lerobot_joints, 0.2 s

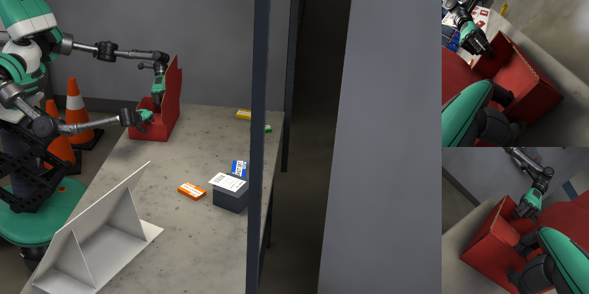R joints 67 22 -23 59 89 -85 -80, 653 -125 835, 18 37 -91, -2 93 37, 12, tips 14 34 123, 22 61 125, 5 61 126, -10 43 56, -22 41 51. L joints 81 29 -55 64 92 -76 -71, 652 116 823, 19 -2 -98, 3 100 -2, 3, tips 17 -35 123, 24 -54 124, 8 -53 124, -11 -43 55, -23 -42 51. Torso joints 153. Base. Camera 1364 -2209 2071, -16 84 -52, 98 18 0
{"right_j1.pos": 66.8, "right_j2.pos": 21.7, "right_j3.pos": -23.0, "right_j4.pos": 59.0, "right_j5.pos": 88.9, "right_j6.pos": -84.8, "right_j7.pos": -80.3, "right_grip.pos": 12, "right_thumb_x.pos": 13.8, "right_thumb_y.pos": 34.1, "right_thumb_z.pos": 122.5, "right_index_x.pos": 22.3, "right_index_y.pos": 60.6, "right_index_z.pos": 125.1, "right_middle_x.pos": 4.7, "right_middle_y.pos": 60.7, "right_middle_z.pos": 126.4, "right_ring_x.pos": -10.1, "right_ring_y.pos": 43.4, "right_ring_z.pos": 56.0, "right_little_x.pos": -22.2, "right_little_y.pos": 41.4, "right_little_z.pos": 50.8, "left_j1.pos": 80.7, "left_j2.pos": 29.3, "left_j3.pos": -55.0, "left_j4.pos": 64.0, "left_j5.pos": 92.4, "left_j6.pos": -75.7, "left_j7.pos": -70.7, "left_grip.pos": 3, "left_thumb_x.pos": 16.9, "left_thumb_y.pos": -35.0, "left_thumb_z.pos": 123.3, "left_index_x.pos": 24.1, "left_index_y.pos": -53.6, "left_index_z.pos": 123.9, "left_middle_x.pos": 8.1, "left_middle_y.pos": -52.6, "left_middle_z.pos": 123.6, "left_ring_x.pos": -10.7, "left_ring_y.pos": -43.4, "left_ring_z.pos": 54.6, "left_little_x.pos": -22.7, "left_little_y.pos": -42.1, "left_little_z.pos": 51.1, "t1.pos": 153.0, "forward.pos": 0.0, "left.pos": 0.0, "turn_left.pos": 0.0}

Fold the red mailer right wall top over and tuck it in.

{"right_j1.pos": 69.0, "right_j2.pos": 21.4, "right_j3.pos": -26.5, "right_j4.pos": 59.3, "right_j5.pos": 84.7, "right_j6.pos": -84.9, "right_j7.pos": -78.0, "right_grip.pos": 1, "right_thumb_x.pos": 18.8, "right_thumb_y.pos": 51.0, "right_thumb_z.pos": 117.5, "right_index_x.pos": 21.3, "right_index_y.pos": 50.6, "right_index_z.pos": 122.1, "right_middle_x.pos": 5.7, "right_middle_y.pos": 45.7, "right_middle_z.pos": 118.4, "right_ring_x.pos": -10.2, "right_ring_y.pos": 43.6, "right_ring_z.pos": 55.8, "right_little_x.pos": -21.9, "right_little_y.pos": 41.4, "right_little_z.pos": 50.7, "left_j1.pos": 79.9, "left_j2.pos": 28.6, "left_j3.pos": -55.2, "left_j4.pos": 62.1, "left_j5.pos": 92.7, "left_j6.pos": -75.6, "left_j7.pos": -71.8, "left_grip.pos": 0, "left_thumb_x.pos": 19.7, "left_thumb_y.pos": -68.8, "left_thumb_z.pos": 106.2, "left_index_x.pos": 20.3, "left_index_y.pos": -38.8, "left_index_z.pos": 117.7, "left_middle_x.pos": 4.5, "left_middle_y.pos": -38.1, "left_middle_z.pos": 115.4, "left_ring_x.pos": -10.7, "left_ring_y.pos": -43.0, "left_ring_z.pos": 56.4, "left_little_x.pos": -22.2, "left_little_y.pos": -41.7, "left_little_z.pos": 51.7, "t1.pos": 152.1, "forward.pos": 0.0, "left.pos": 0.0, "turn_left.pos": 0.0}
